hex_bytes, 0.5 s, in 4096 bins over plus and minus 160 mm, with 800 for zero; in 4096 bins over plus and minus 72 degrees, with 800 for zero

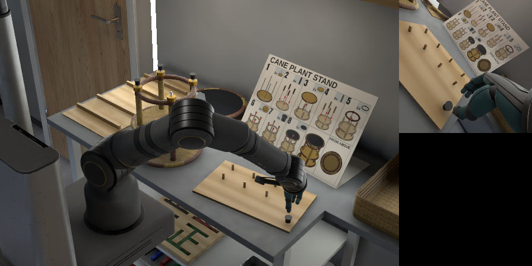R 259 937 1120, -1 100 1, 48 0 88, 30, tips 13 18 104, 18 61 106, 4 61 105. Base. Camera 1005, 0 53 84, 100 -1 0

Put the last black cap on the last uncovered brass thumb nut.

80180A8018008008009F8800800800800800800800800800800800800
